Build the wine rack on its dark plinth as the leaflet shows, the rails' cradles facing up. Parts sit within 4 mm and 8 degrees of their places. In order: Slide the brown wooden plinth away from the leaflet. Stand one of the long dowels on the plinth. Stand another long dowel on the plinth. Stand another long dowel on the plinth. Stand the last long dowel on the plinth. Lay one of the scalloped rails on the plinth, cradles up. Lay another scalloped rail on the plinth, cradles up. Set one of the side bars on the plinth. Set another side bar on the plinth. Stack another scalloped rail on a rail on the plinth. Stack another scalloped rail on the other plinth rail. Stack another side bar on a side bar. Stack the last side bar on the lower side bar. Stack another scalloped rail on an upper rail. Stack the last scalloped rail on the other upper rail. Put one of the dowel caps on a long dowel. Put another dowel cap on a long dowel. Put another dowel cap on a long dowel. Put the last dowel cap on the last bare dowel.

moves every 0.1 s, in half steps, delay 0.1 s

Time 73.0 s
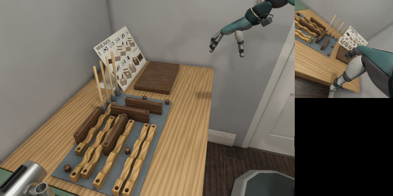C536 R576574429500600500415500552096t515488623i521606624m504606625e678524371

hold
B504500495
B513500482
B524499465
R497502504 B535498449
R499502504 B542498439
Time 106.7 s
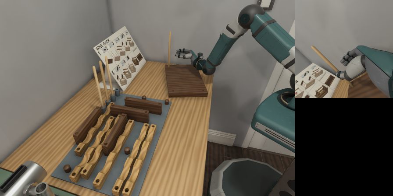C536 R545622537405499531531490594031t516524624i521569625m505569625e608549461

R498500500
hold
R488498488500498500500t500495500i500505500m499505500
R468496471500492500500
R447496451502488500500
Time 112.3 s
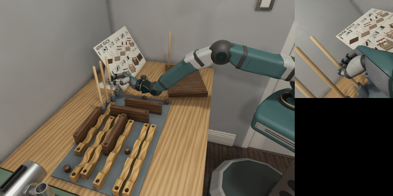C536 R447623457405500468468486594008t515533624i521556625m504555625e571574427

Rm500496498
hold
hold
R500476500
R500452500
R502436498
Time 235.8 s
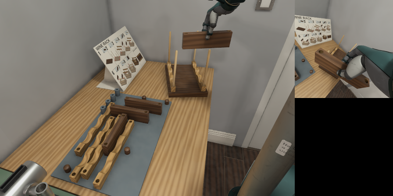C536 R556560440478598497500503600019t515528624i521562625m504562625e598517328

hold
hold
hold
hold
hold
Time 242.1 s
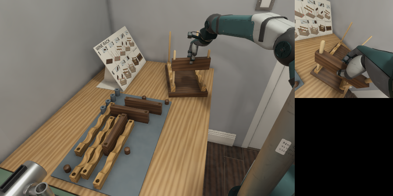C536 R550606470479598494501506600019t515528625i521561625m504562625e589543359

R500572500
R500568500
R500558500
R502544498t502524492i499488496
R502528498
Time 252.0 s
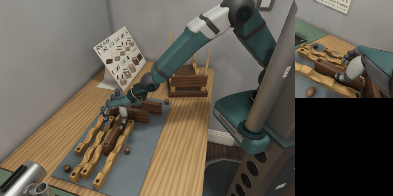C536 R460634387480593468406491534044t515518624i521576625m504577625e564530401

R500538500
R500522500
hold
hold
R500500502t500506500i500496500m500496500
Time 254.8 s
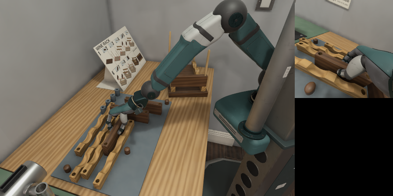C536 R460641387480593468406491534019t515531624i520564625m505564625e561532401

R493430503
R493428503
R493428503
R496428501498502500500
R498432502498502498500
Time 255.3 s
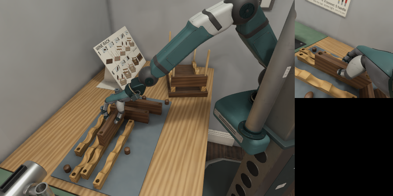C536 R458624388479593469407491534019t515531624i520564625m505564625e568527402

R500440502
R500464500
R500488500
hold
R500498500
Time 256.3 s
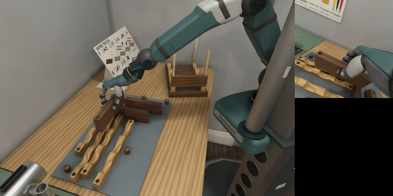C536 R458609395478593469409492540019t515531624i520564625m505564625e575521405

R508460594502516500500
R508458596502516500500
R510458597502516500500
R510460597502516500500
R508460596502516500500
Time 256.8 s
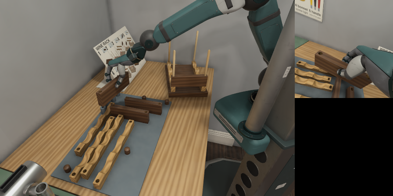C536 R460599420474593473415491553019t515531624i520564625m505564625e581519411

R508460594502516498500
R506466580502512500500
R505474559502510500500
R505486533
hold
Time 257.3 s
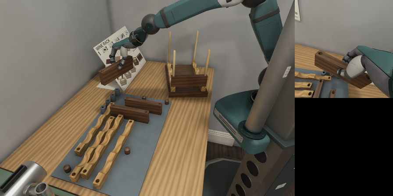C536 R461590439471593477422491561019t515531624i520564625m505564625e582518415

hold
hold
R500498502
B500500499
B498500494
B495500484
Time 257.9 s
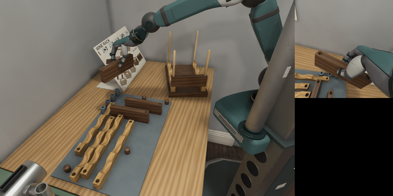C536 R461590441471593478422491562019t515531624i520564625m505564625e583518415

B491500474
R502498500 B488500464
R502498500 B484501456
R502498502 B481501447
B479501442
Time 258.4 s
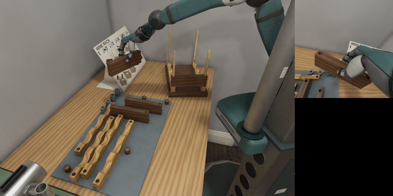C536 R470590456469593482431491571019t515531624i520564625m505564625e587518415

B477501436
R502500500 B476501431
B475501428
R502498500 B475501427
B476501428
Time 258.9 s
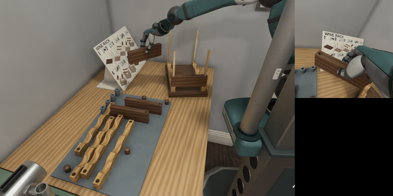C536 R495590482465593491452491587019t515531624i520564625m505564625e597518411

B477501431
B478501433
B480501439
B482501446
B485501454
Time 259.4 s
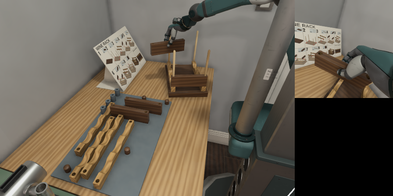C536 R526590500464593500477491597019t515531624i520564625m505564625e605518405

R500498500 B489500464
B492500474
R500500500 B496500484
R498500498 B499500497
B501500514
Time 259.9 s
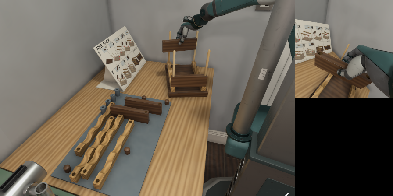C536 R540590504464593504488491599019t515531624i520564625m505564625e608518401

R500498500 B501500533
R498498498 B501500545
R498498498 B500500546
B500500536
B500500519
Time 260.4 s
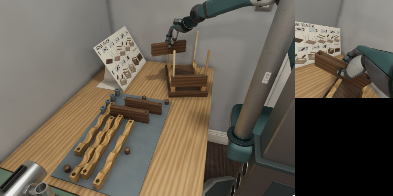C536 R520590492464593499475491596019t515531624i520564625m505564625e601518399

R502498502
R504498503
hold
hold
hold
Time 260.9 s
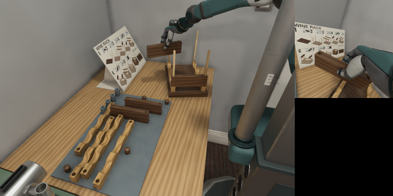C536 R518590491464593499473491596019t515531624i520564625m505564625e601518399

R513486522500504500500
R526472544500508500500
R535460562500512500500
R540454573500514500500
R545456578500514500500
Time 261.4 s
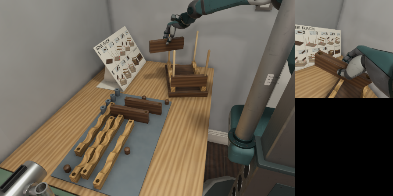C536 R522585499464593500478491597019t515531624i520564625m505564625e601519402

R549458578500514500500
R553460579502514500500
R555464579502514500500
R557468579500514500500
R559472578500514500500
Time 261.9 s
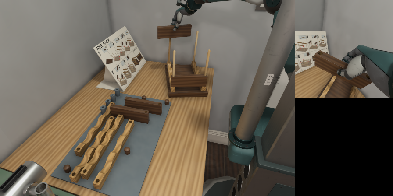C536 R535574520464593505491491599019t515531624i520564625m505564625e602524412

R559474576502514500500
R560478574502514500500t503521493i500486496m499492497
R551484562500512500500
R540488544500508500500
R523492524502504500500
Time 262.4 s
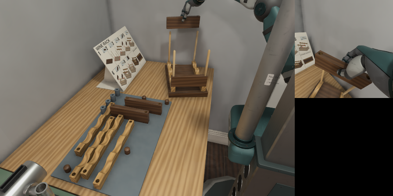C536 R549568540465593509503492600019t516530624i521564625m503564625e603534425

hold
hold
hold
R500508500
R500520498502498498500
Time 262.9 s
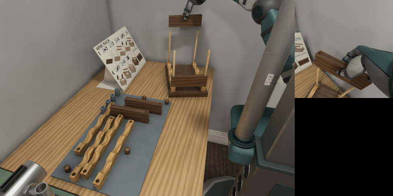C536 R552567544465593510505491599019t516530624i521564625m503564625e604536427

R498526498504498499500
R498522498504498499500
R500512500
hold
hold
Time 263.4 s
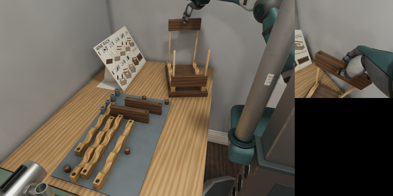C536 R552573544465593512503489599019t516530624i521564625m503564625e604535426

hold
R500502498
R500508498
R500512500
R500512500
R500512500
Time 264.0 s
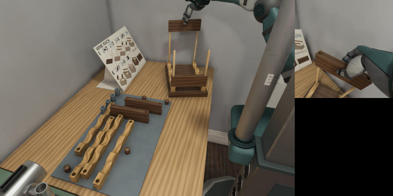C536 R552575543465593512503489599019t516530624i521564625m503564625e604534426

R500510498t501521493i500486495
R502506498
hold
hold
hold
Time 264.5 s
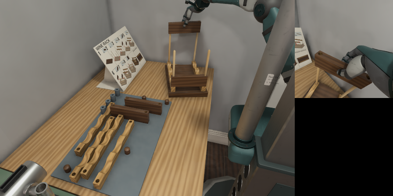C536 R552577543465593512503489599019t515530624i521563625m503564625e604534426

hold
hold
R498500498
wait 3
R502514500498500500500
R502532502
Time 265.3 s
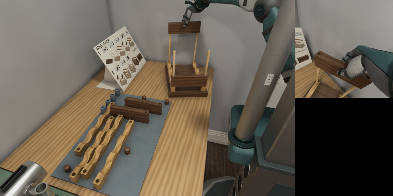C536 R552578543465593511503489599019t515530624i521563625m503564625e604534426

R501540504498502500500
R502540502496502499500
R500548500
R500560500
R500570500
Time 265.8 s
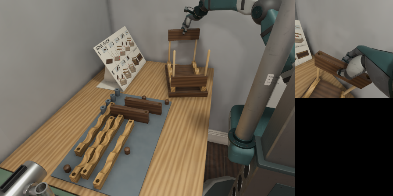C536 R552592544466593509504492600019t515530624i521563625m503564625e603537428

R502572500
R502574498
R500574498
R500574500
R502572500
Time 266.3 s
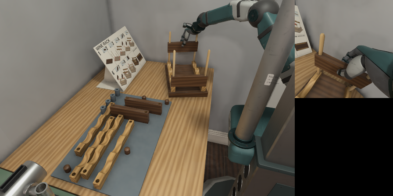C536 R552610544466593509504492600019t515530624i521563625m503564625e602540430

R502566500
R500558498
R500544498
R502530498
R502512500
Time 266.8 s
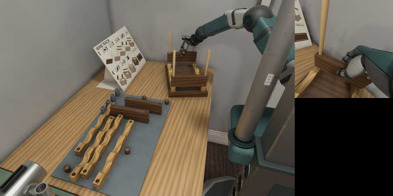C536 R552626544466593509504492600019t515530624i521563625m503564625e601545434

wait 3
R500500500t501517495i499490497m501495498
Rt500506498i500497499m500498499
Rt500499500i500501500m500501500
Rt500497500i500503500m499503500
Rt500495500i500505500m500505500
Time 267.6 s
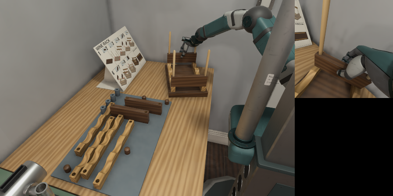C536 R552627544466593509504492600023t515528624i521565625m503566625e601546435

Rt500492500i500508500m500507500
Rt500494500i500506500m501505500
Rt500497500i500503500
R500496500
R500480500
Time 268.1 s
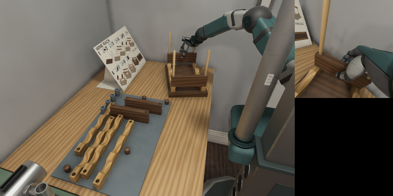C536 R552627544466593509504492600036t515521624i521572625m504572625e601546435

R500458500
R500436498
R500422498
R500412500
R500404500
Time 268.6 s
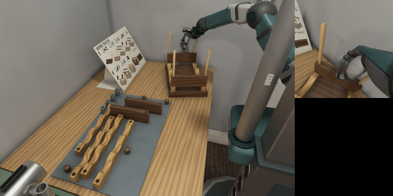C536 R552612544465593509504491600037t515521624i521572625m504572625e602541432

R500400500500500500500
R500400500
R500402500
R500404500
R500420500
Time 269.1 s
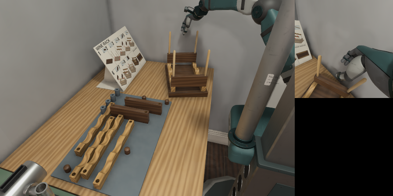C536 R552585544465593510504491600037t515521624i521572625m504572625e603536427

R500442500
R500470500
R500490500
hold
hold
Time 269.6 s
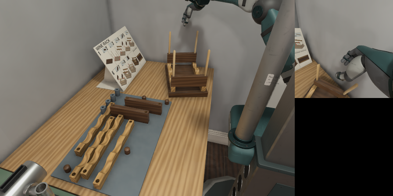C536 R552575544466593509504491600037t515521624i521572625m504572625e603536427

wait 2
R481498493503492494500t500503500
R461496488504482488500t501508499i500496500m500498500
R448496484506474485500t500503500i500499500m500499500
R440498481507470481500t500508499i500495500m500497500
R437500476507470481500t500497500i500501500m500500501
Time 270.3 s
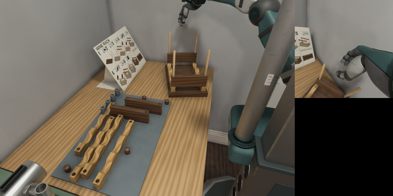C536 R544574541473596508488488599030t515526624i521570625m504571625e599539428

R435504476509470481500i500501500
R435512476509468481500t500495501m500501500
R435520476509468481500
R435532474511470483500
R437542472511470483500
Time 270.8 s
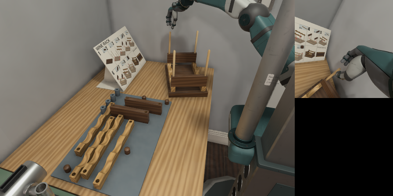C536 R529577536487599510460485591033t515523624i521571625m504571625e593543429

R438554470511468481500
R438568470511468481500
R440582469511470483500
R440586467510470485500
R442590467511470483500
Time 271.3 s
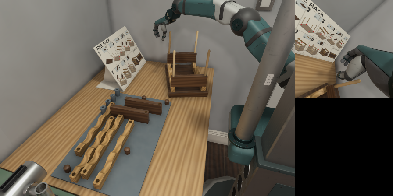C536 R511596527500598519431486572033t515523624i521571625m504571625e584547427

R444590469510472485500
R452574472510476487500
R463556478507482491500
R480530487505490495500
hold
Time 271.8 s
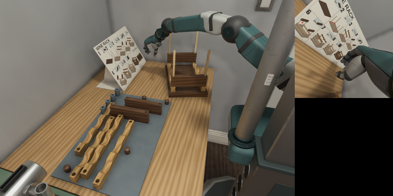C536 R500614521506596528417490554033t515523624i521571625m504571625e578552426

R498500498500500500500
hold
R500500500 B501500500
B510500500
B525500500
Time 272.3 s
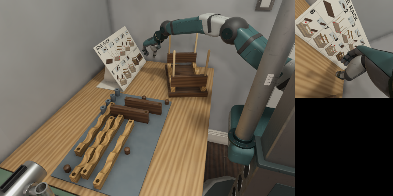C536 R499616521507596529416490553033t515523624i521571625m504571625e578553426

B538500500
B541500500
B534500500
B519500500
B502500501
